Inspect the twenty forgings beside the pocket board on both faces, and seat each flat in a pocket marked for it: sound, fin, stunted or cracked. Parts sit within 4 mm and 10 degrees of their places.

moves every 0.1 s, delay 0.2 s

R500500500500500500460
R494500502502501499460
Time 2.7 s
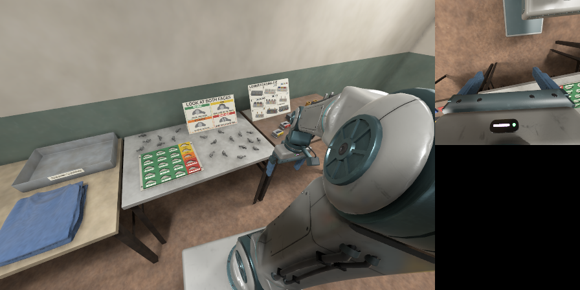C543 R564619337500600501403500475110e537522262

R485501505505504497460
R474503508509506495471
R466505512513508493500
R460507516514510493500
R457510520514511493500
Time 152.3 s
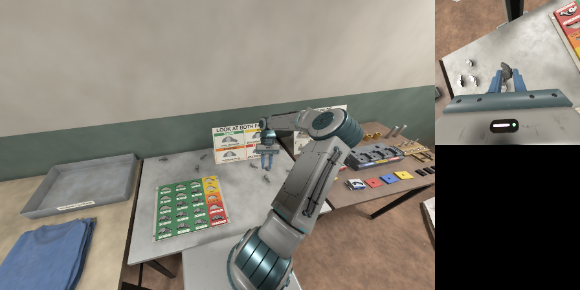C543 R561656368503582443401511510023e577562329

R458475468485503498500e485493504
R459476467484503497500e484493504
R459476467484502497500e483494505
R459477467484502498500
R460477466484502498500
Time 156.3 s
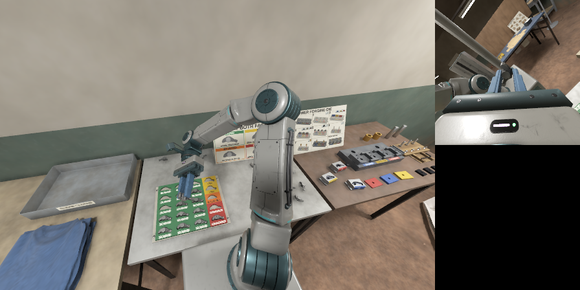C543 R475615307496521402427566517023e538547332

R509530525518504493500
R508530526517504493500
R508530526517504493500
R508530526518504493500e499497498
R507530527518504493500e499498498
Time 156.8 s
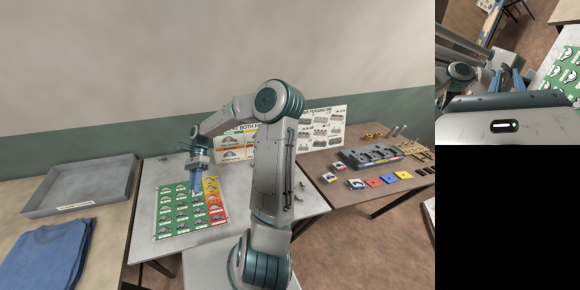C543 R480631322493551414438565544023e536545329

R508531528518504494500
R507531528518504494500
R508530528517505494500
R508531529517505494500
R508532529518505494500
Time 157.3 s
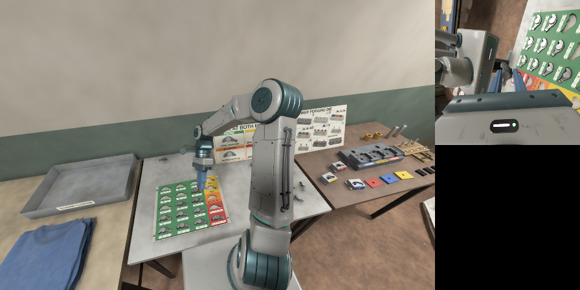C543 R484648337495577436450553568023e534544329

R507532529518505494500
R506532529518506495500
R506533528518506495500e491504505
R506533526518506496500
R506534524518506496500
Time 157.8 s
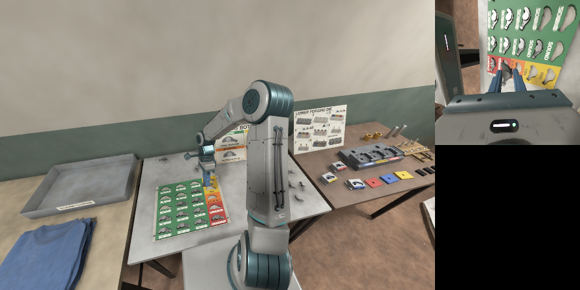C543 R488666353499594465463532587023e529546331

R505534522518507497500
R503534518517508498500
R502529512515507499500
R501524506511505500500
R500517502506502500500
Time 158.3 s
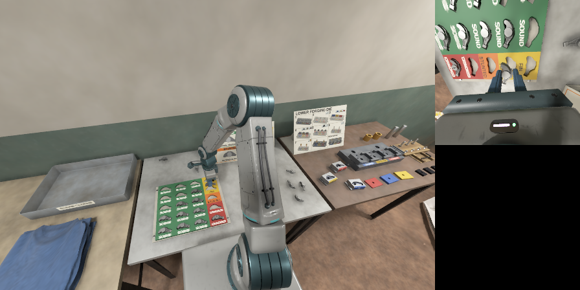C543 R490684364501600495475505597023e518549333

R501512500
R501506499501500500500
hold
hold
hold
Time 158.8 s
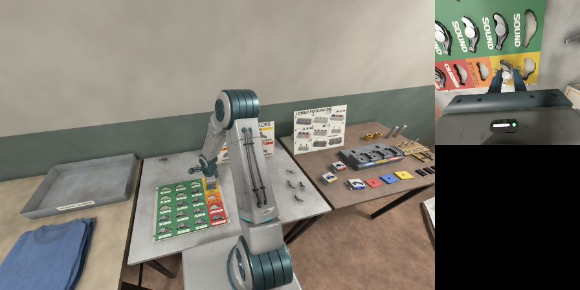C543 R490689365500600501477499597023e513551334

R500504500
R500508500
R500508500
R500506500
hold
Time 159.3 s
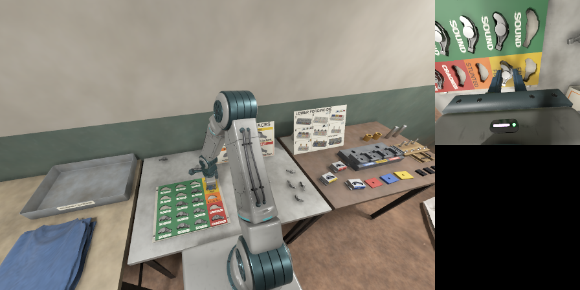C543 R490692364500600501477499597023e512553336

hold
hold
R500500500500499500519
hold
hold
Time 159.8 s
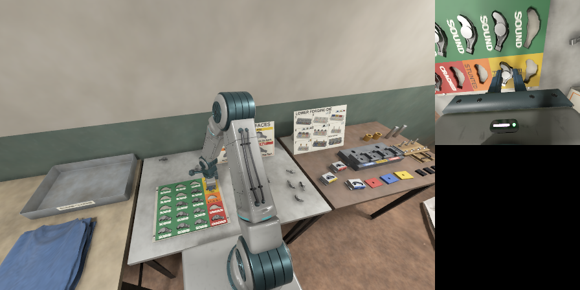C543 R490693365500600501477499597038e511554336

hold
R500498500
R500492500
R501486500500499500500
R507486500500492501500e518491496
R514490500500484501500e525494499
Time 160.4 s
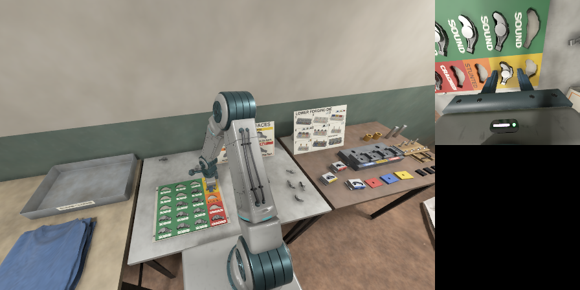C543 R490691365500600501476499597042e513551335

R526494501500481501500
R534495502501481502500
R541497502501481502500
R545498503501481502500
R547499503501481502500
